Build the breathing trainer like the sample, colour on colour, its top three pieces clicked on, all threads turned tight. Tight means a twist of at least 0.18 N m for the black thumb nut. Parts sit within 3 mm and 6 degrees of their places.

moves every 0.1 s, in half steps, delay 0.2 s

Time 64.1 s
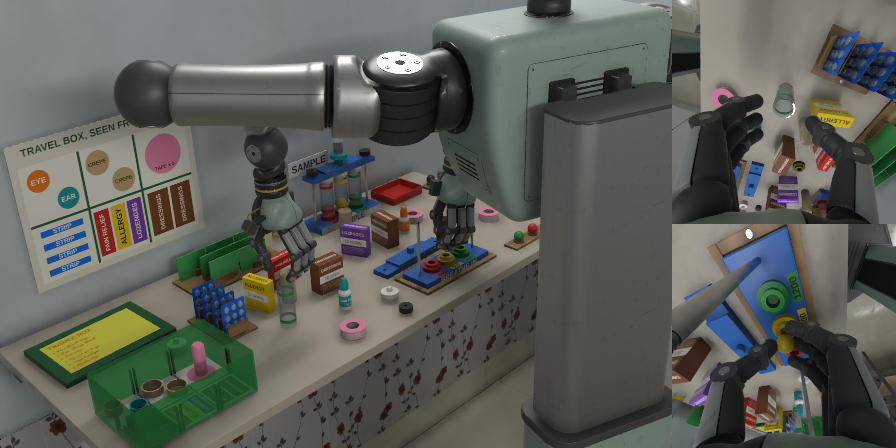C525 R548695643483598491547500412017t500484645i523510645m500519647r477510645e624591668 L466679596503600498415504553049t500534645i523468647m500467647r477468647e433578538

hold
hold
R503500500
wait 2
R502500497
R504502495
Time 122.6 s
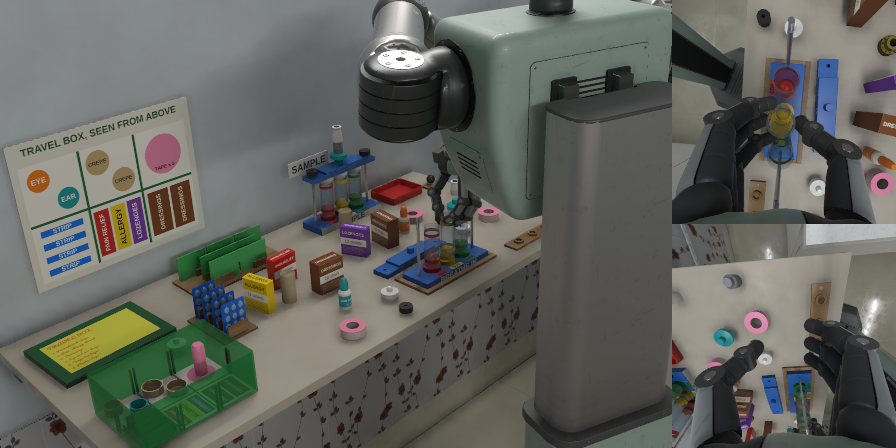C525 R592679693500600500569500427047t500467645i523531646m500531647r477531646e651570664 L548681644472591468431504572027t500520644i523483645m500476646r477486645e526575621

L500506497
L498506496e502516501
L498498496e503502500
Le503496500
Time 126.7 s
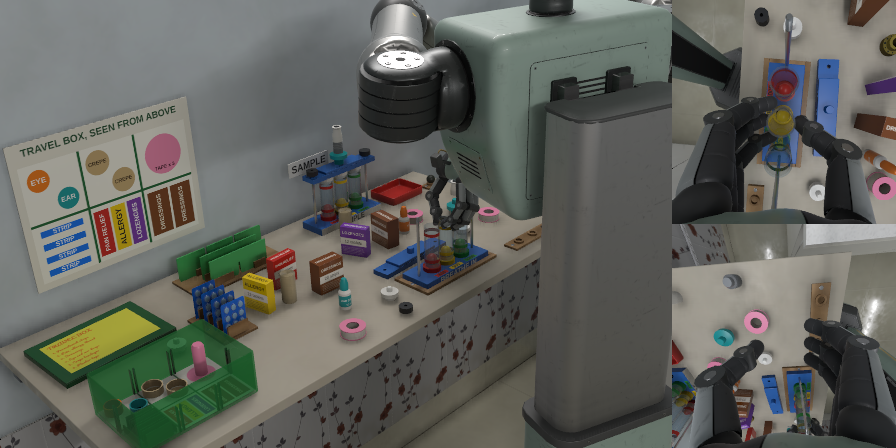C525 R592679693500600500569500427047t500467645i523531646m500531647r477531646e651570664 L547682644472591468431504572027t500520644i523483645m500476646r477486645e525576621

Lt500501500i500498500m500499500r500498500
Lt500501500m500499500
Lt500503500i500496500m500498500r500496500
Lt500507500i500492501m500494500r500491501
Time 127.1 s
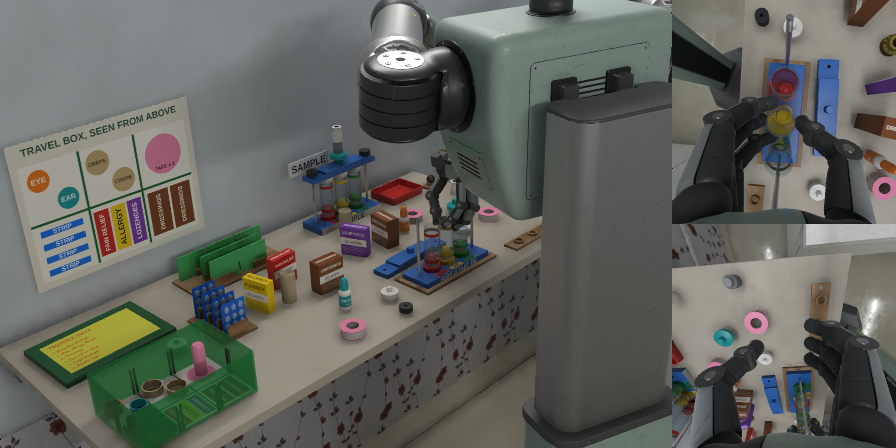C525 R592679693500600500569500427047t500467645i523531646m500531647r477531646e651570664 L547682644472591468431504572030t500522645i523482645m500474646r477485645e525576621

L498496496t500510500i500489501m500491500r500486501
L498492496t500509500i500490501m500493500r500488501
L500476497m500497500r500492501
L497454498r500496501e498466496
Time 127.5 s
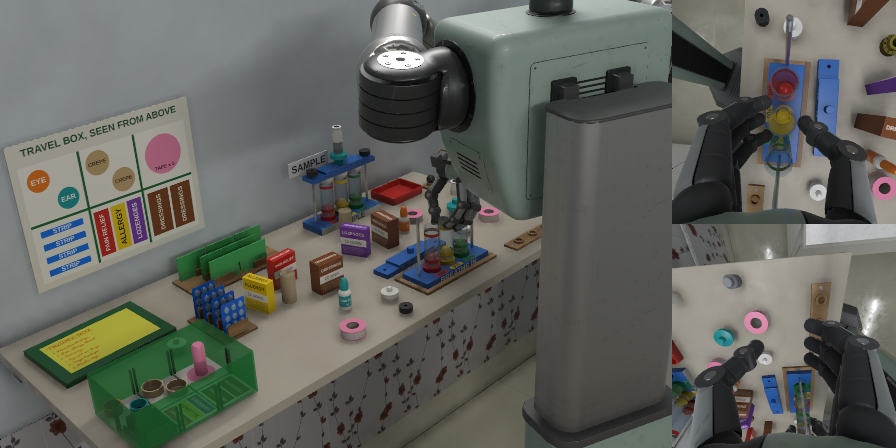C525 R592679693500600500569500427047t500467645i523531646m500531647r477531646e651570664 L547682644472591468431504572043t500528645i523474646m500467647r477475646e525575621

L479426495502500497500m500502500e473432490
L453412493506500495500i500499500m500503500e444410482
L418434490510500490500r500499500e408416473
L388470490514500488500e380444467
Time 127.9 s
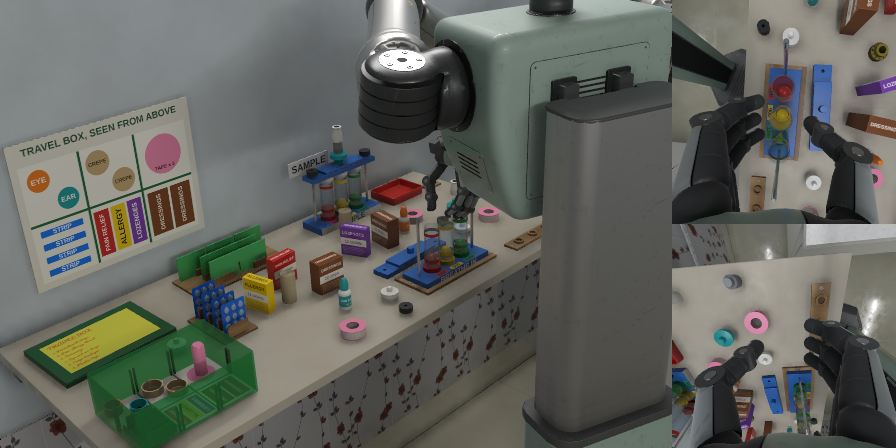C525 R592679693500600500569500427047t500467645i523531646m500531647r477531646e651570664 L543668644474592471431503572048t500533645i523470646m500467647r477469647e517561618

L375502488515500486500e363484464
L377520489515500486500
L381530490514500488500
L381530490514500488500e380526445
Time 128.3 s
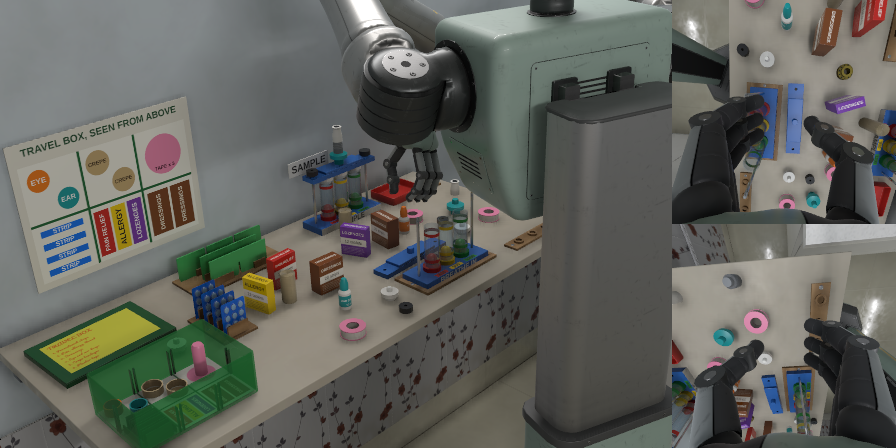C525 R592679693500600500569500427047t500467645i523531646m500531647r477531646e651570664 L520666643482596480431502573047t500533645i523469646m500468647r477469647e488554610

L382530489515500486500e375540431
L382530489517500487500e382560424
L387528489515500489500e405554426
L400526491513500489500
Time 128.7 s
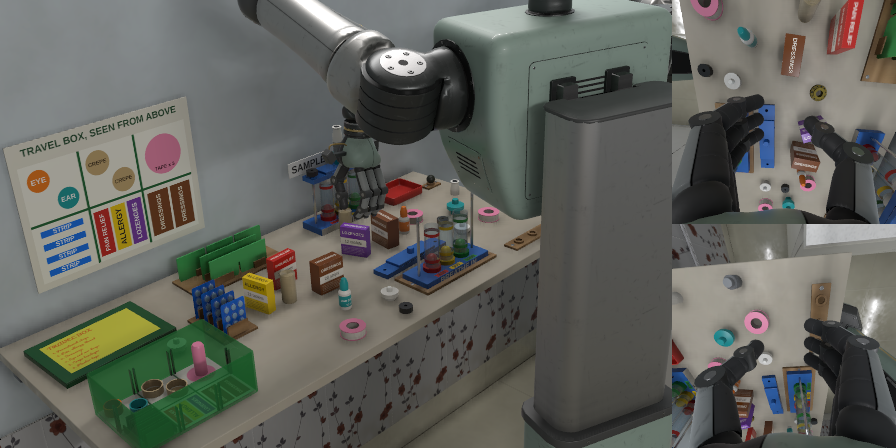C525 R592679693500600500569500427047t500467645i523531646m500531647r477531646e651570664 L494673642492599491432501573047t500533645i523469646m500468647r477469647e461562595

L423518494510500493500e452528448
L451512496508500496500e469528465
L475504497e483520480
hold
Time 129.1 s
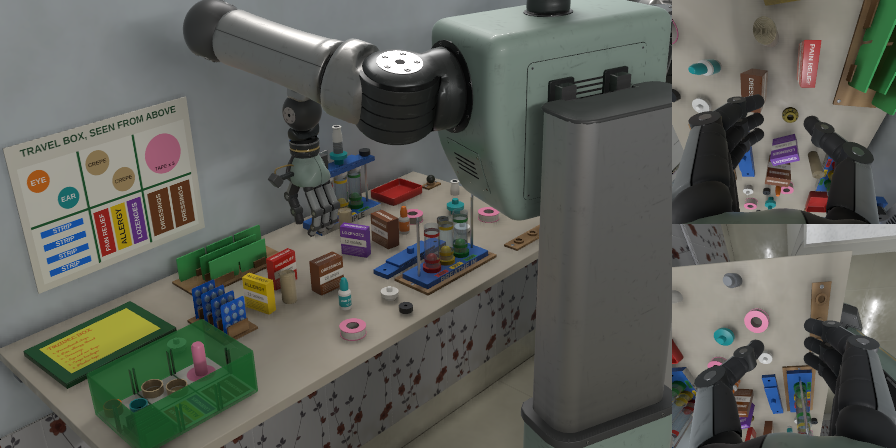C525 R592678693500600500569500427047t500467645i523531646m500531647r477531646e651570664 L474678641499600499432500573047t500533645i523469646m500468647r477469647e448569582

hold
L503498500
B500499501
B501492509
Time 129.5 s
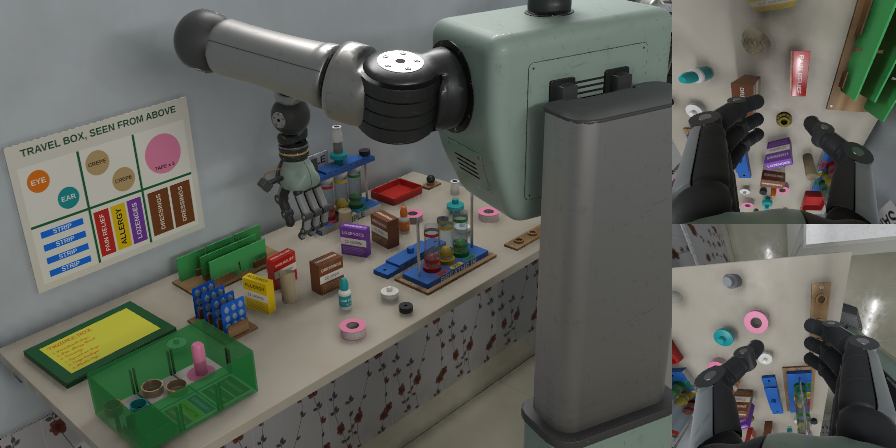C525 R592679693500600500569500427047t500467645i523531646m500531647r477531646e651570664 L473678641500600500432500573047t500533645i523469646m500468647r477469647e447570581

B504479523
B507465540
B510454552
B512447559
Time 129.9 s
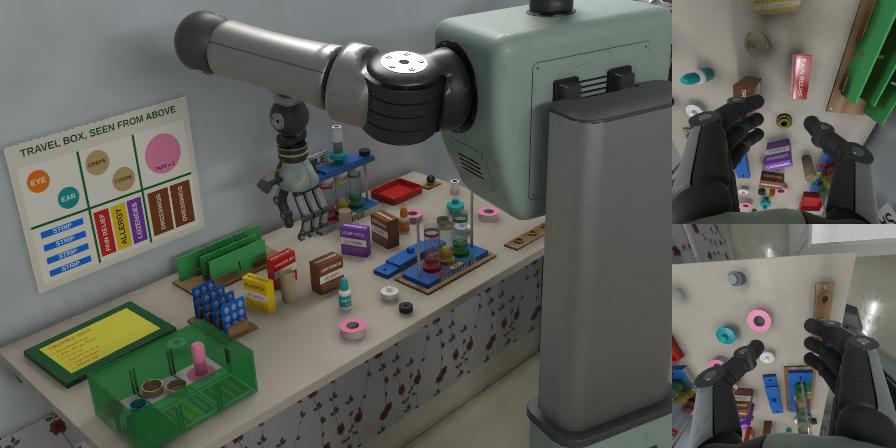C525 R588678696500600501572500431047t500467645i523531646m500531647r477531646e649570673 L472679638500600501428500570047t500533645i523469646m500468647r477469647e452570577

B513445561
B512446561
B510454553
B508463543
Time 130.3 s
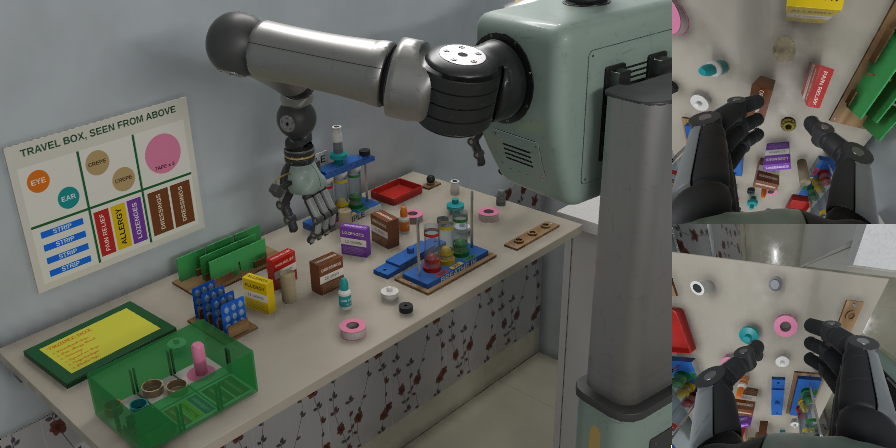C525 R580679713500600500585500447047t500467645i523531646m500531647r477531646e643570699 L477678633499600500416499554047t500533645i523469646m500468647r477469647e467570568

B505478527
B502491512
hold
hold
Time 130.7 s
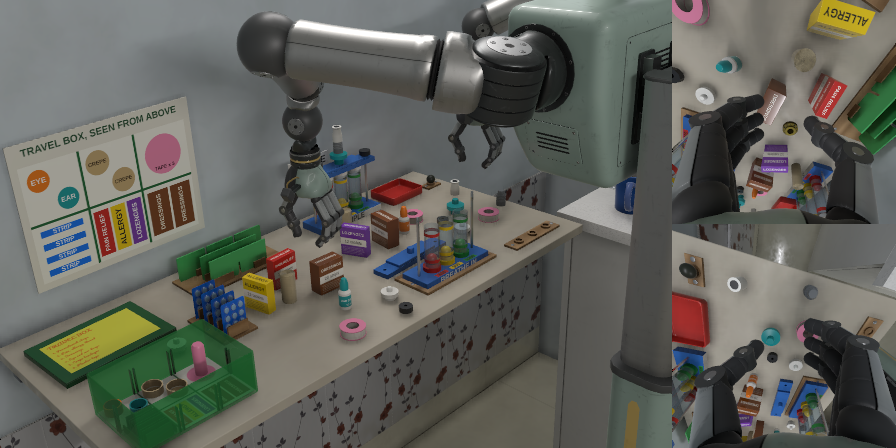C525 R573679718500600500589500455047t500467645i523531646m500531647r477531646e637570710 L478678629499600500411499546047t500533645i523469646m500468647r477469647e474570563

hold
hold
hold
hold
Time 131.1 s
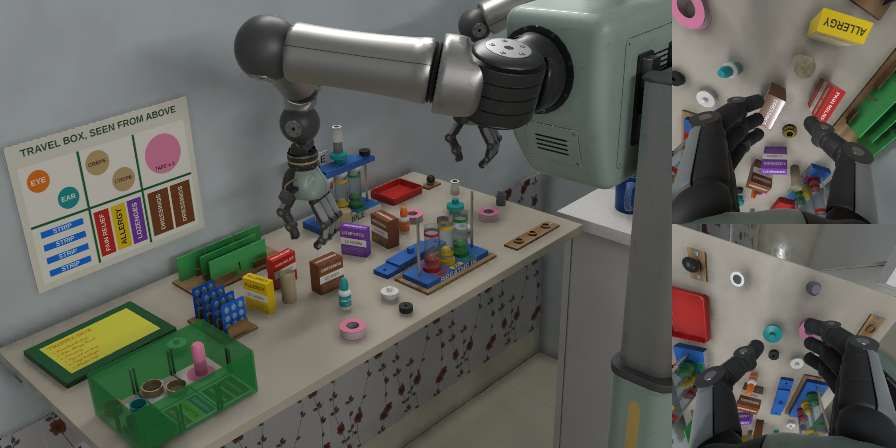C525 R572678717500600500589500455047t500467645i523531646m500531647r477531646e638570710 L477678628500600500411499546047t500533645i523469646m500468647r477469647e474570563

hold
hold
hold
R492514470 L478502479500484500500
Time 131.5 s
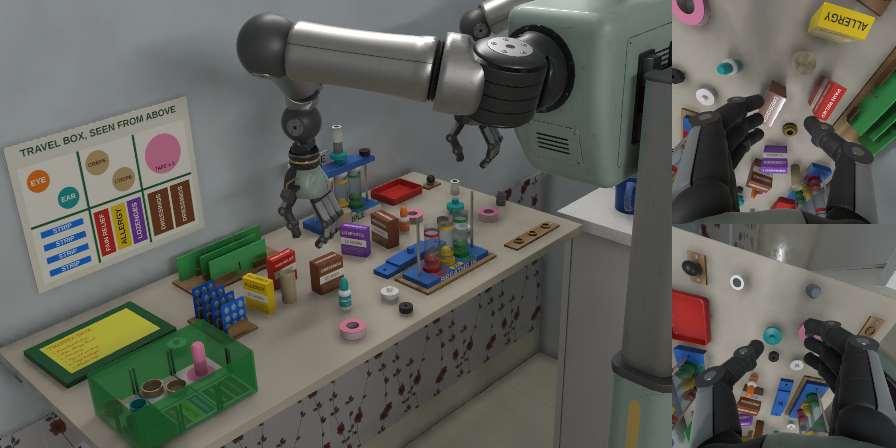C525 R573679718500600500589500455047t500467645i523531646m500531647r477531646e638570710 L478678629499600500411500546047t500533645i523469646m500468647r477469647e474570564

R484532441498498499500 L454504461500466500500
R475546415500496497500 L432508443500450497500
R467550399500496497500 L418510433500440497500
R469550400500496497500 L414510428501436498500
